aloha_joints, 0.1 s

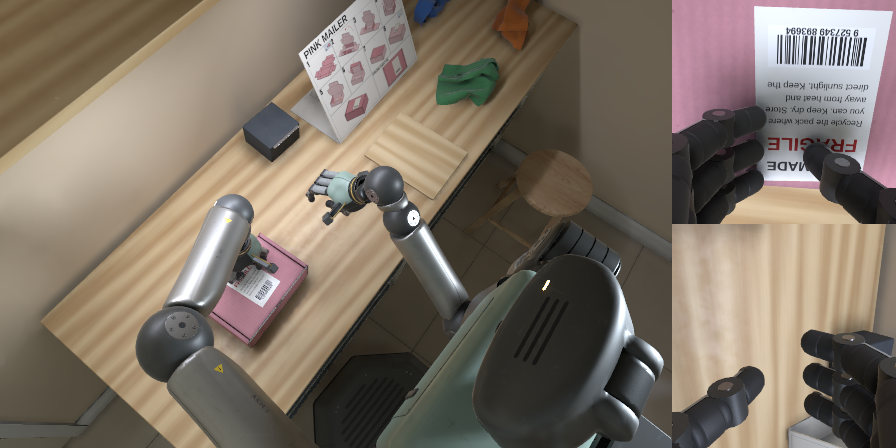R joints 0 -8 2 130 -1 -96 -11, 529 -211 1007, 55 8 -83, 82 11 56, 24, tips 0 -22 145, 23 20 147, 0 20 147, -23 20 146. L joints 93 3 -121 71 -62 12 78, 574 19 911, -1 0 -100, -12 99 1, 25, tips 0 22 145, 23 -20 147, 0 -21 147, -23 -20 146. Torso joints 829. Base. Camera 215 185 1999, 23 -33 -91, -75 -66 5
[1.621, 0.053, -2.107, 1.243, -1.079, 0.215, 1.353, 0.19, 0.000, 0.022, 0.145, 0.023, -0.020, 0.147, 0.000, -0.021, 0.147, -0.023, -0.020, 0.146, -0.003, -0.132, 0.042, 2.265, -0.018, -1.670, -0.199, 0.19, 0.000, -0.022, 0.145, 0.023, 0.020, 0.147, 0.000, 0.020, 0.147, -0.023, 0.020, 0.146, 0.829, 0.000, 0.000, 0.000]

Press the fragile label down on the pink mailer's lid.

[1.642, 0.053, -2.128, 1.271, -1.061, 0.225, 1.380, 0.20, 0.000, 0.022, 0.146, 0.023, -0.021, 0.147, 0.000, -0.020, 0.147, -0.023, -0.021, 0.147, -0.007, -0.134, 0.044, 2.262, -0.018, -1.663, -0.201, 0.19, 0.000, -0.021, 0.145, 0.023, 0.020, 0.147, 0.000, 0.020, 0.147, -0.023, 0.020, 0.146, 0.831, 0.000, 0.000, 0.000]
